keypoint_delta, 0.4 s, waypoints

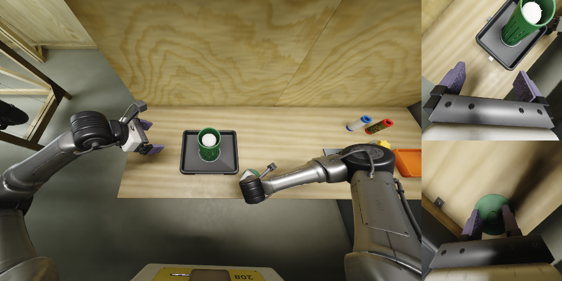R 200 667 112, 33 86 40, 78 0 -63, 40. L -204 446 213, 49 82 30, 53 -1 -85, 94. Base. Head 2 66. Camera 714, 0 91 41, 100 0 0

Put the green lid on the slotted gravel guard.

R504509503503501498496501504 L500500500 B500500500
